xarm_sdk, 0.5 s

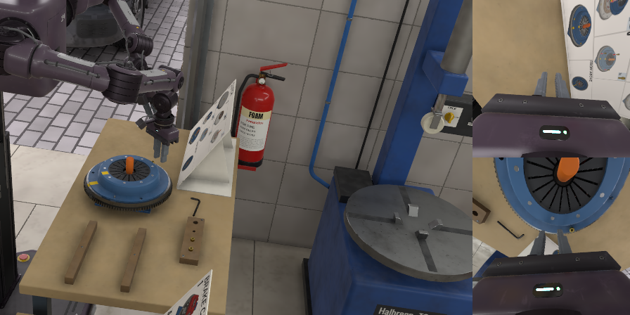R 458 52 131, 1 0 -100, -76 65 -1, 24. L 394 291 150, 38 8 -92, 90 -27 35, 16. Base. Camera 644 -1544 1119, 3 86 -51, 99 5 15
right.set_servo_cartesian([457.7, 52.4, 131.4, -179.5, 0.1, -130.5])
right.set_gripper_position(183)
left.set_servo_cartesian([394.4, 290.9, 149.9, 159.2, -10.0, 76.7])
left.set_gripper_position(124)
base.move(0.0, 0.0, 0.0)

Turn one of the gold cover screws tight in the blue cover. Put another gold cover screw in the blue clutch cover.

right.set_servo_cartesian([524.1, -66.5, 126.7, -180.1, -0.1, -75.8])
left.set_servo_cartesian([403.2, 241.8, 145.9, 163.7, -6.9, 78.4])
